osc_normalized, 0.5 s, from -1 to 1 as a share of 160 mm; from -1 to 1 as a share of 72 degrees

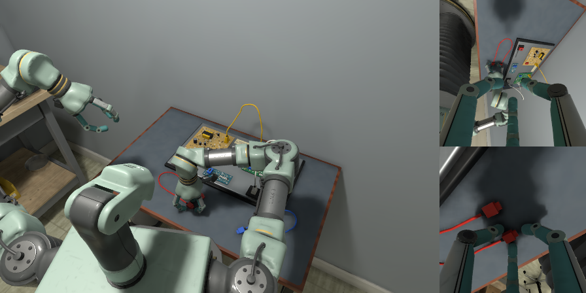R 409 -8 865, 0 0 -100, -100 0 0, 36, tips 0 -26 146, 23 13 146, -22 13 146. L 471 239 1177, 21 -53 -82, 93 37 0, 36, tips 0 26 147, 23 -13 146, -23 -13 146. Base. Camera -158 -182 1744, 70 9 -71, 14 -99 1

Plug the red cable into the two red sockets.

[-0.002, -0.004, -0.004, 0.000, 0.000, 0.000, 0.64, 0.000, 0.045, 0.000, -0.034, -0.018, -0.001, 0.034, -0.017, -0.002, 0.000, 0.000, 0.000, 0.000, 0.000, 0.000, 0.49, 0.000, 0.000, 0.000, 0.000, 0.000, 0.000, 0.000, 0.000, 0.000, 0.000, 0.000, 0.000]
